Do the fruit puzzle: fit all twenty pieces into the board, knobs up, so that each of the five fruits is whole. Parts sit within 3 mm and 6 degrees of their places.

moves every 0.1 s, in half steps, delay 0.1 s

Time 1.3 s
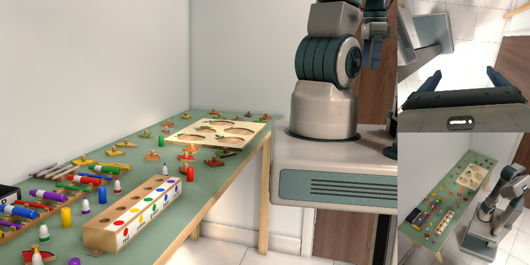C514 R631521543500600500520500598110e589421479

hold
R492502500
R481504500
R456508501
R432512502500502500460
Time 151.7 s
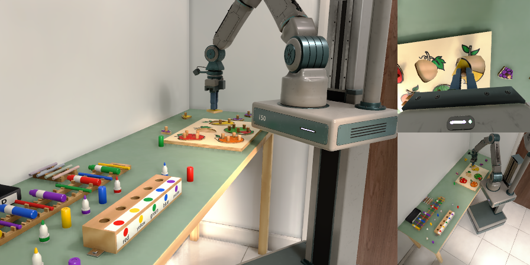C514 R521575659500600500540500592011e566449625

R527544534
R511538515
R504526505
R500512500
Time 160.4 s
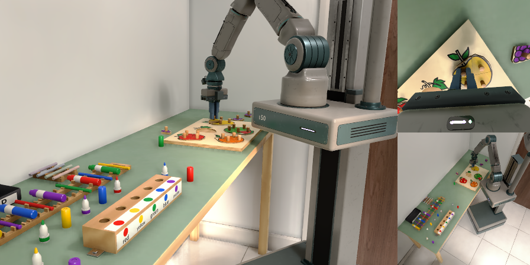C514 R517585657500600500583500555011e555453625

R502506501
R504504501
R504504501
R502508499
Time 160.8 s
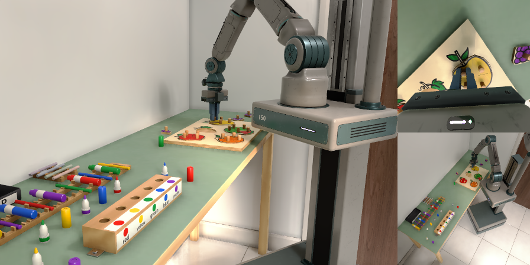C514 R518587657500600500583500556011e555454626

R500508500
R498508499
hold
hold
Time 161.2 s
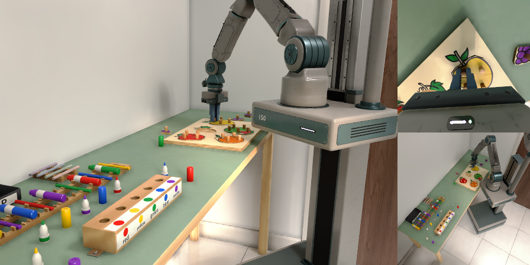C514 R518588657500600500583500556011e554455626

R499502498500500500519
hold
hold
R500500500
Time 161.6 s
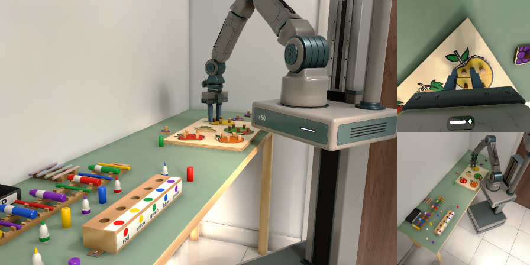C514 R518588657500600500583500556030e554455626

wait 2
R501488502
R506472505
R520454519500508500500
R543448539500516500500
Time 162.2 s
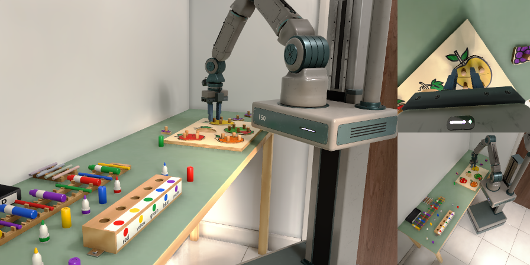C514 R518586658500600500583500556030e555454626

R571458566500528500500
R588476582500538500500
R591494585500540500500
R584504577500536500500e551520528
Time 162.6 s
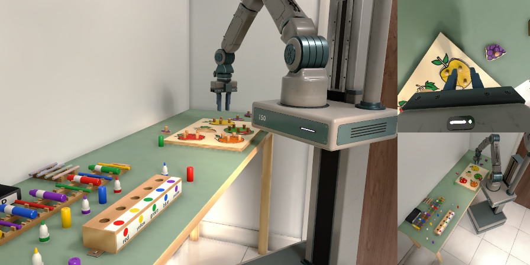C514 R531578669500600500592500540030e564450626

R567514561500526500500
R550522545500518500500
R527526525500510500500
R511524509
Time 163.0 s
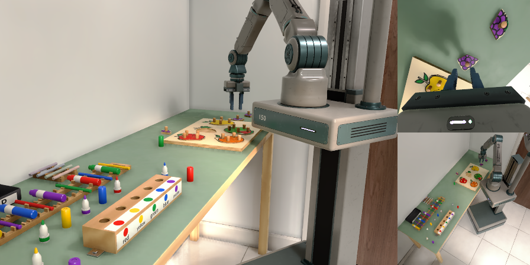C514 R545580682500600500598500521030e572455632

R501514502
hold
hold
hold
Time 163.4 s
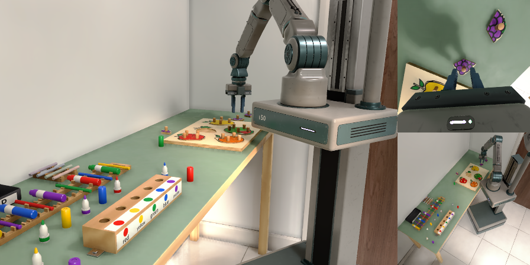C514 R546583684500600500598500519030e573457633

R501506498
R501516496
R499524496
R498526499
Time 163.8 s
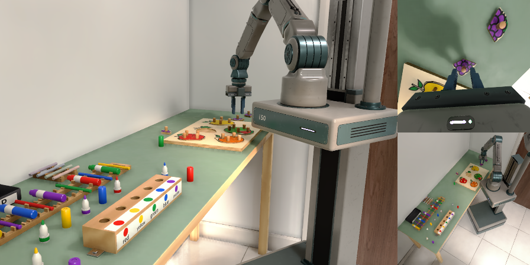C514 R546585683500600500598500519030e572458634

R500524500
R502518499
hold
R500502500
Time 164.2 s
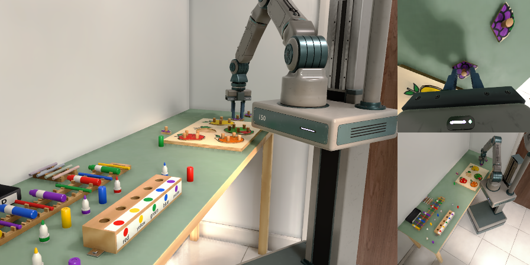C514 R546590683500600500598500519030e571461636

R500500500500500500470
hold
hold
R500500500
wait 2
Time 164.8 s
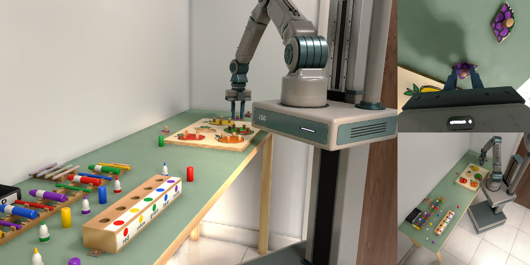C514 R546590683500600500598500519019e571461636

hold
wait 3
R500488500
R499472496
R490450482500494500500
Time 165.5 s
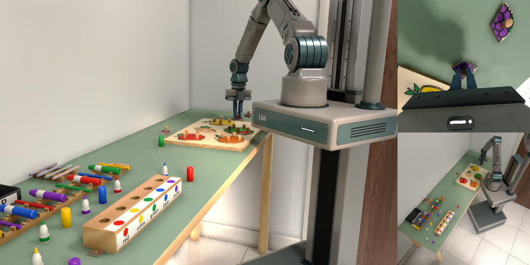C514 R546588683500600500598500519011e571461636

R480436462500488500500
R462436432500476500500
R448450405500466500500
R438470387499460498500e476450449
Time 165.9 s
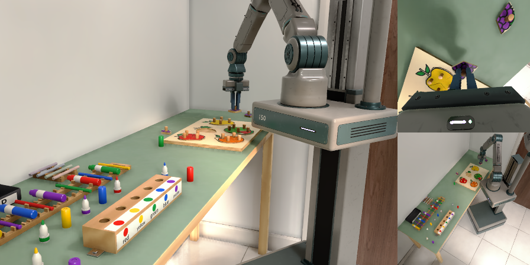C514 R539576671500600500594500534011e569448625

R436486381499458498500
R436496380498458501500
R433498378498458501500
R436500380500458500500
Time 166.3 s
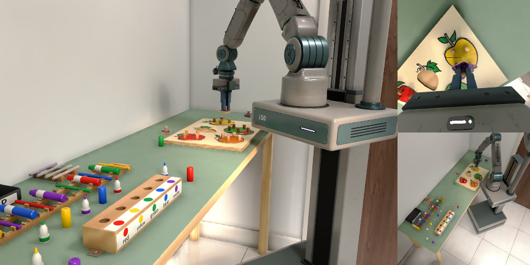C514 R526574646500600500580500560011e562441616

R437502383500458500500
R442510394498462501500
R451522408498468501500
R465538433500478500500
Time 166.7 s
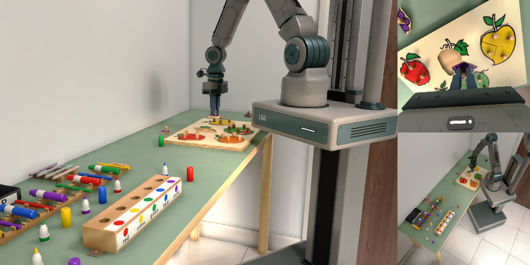C514 R516575626500600500563500577011e554438609

R477546459500488500500
R490540480
R496526495
R500512500
